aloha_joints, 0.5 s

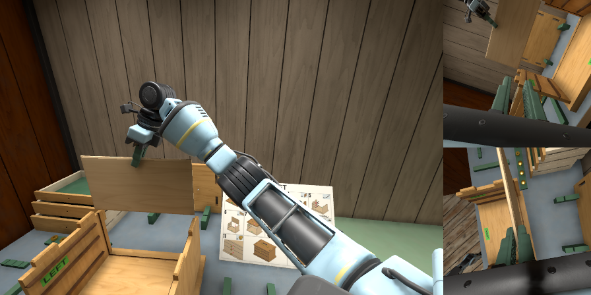R joints 104 18 -39 57 63 -106 -14, 645 -195 414, 31 29 -90, 68 -73 0, 6. L joints 19 53 -22 121 -39 15 6, 452 174 227, 60 -79 12, 1 -14 -99, 20. Torso joints 491. Base. Head -42 18. Camera 118 -63 618, 71 -63 -32, -67 -74 0
[0.323, 0.919, -0.391, 2.117, -0.689, 0.260, 0.106, 0.18, 1.807, 0.319, -0.674, 0.996, 1.106, -1.853, -0.243, 0.05, 0.491, 0.000, 0.000, 0.000, -0.732, 0.321]

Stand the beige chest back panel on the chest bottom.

[0.320, 0.919, -0.388, 2.117, -0.688, 0.262, 0.104, 0.18, 1.821, 0.272, -0.713, 0.900, 1.078, -1.848, -0.277, 0.00, 0.491, 0.000, 0.000, 0.000, -0.730, 0.321]
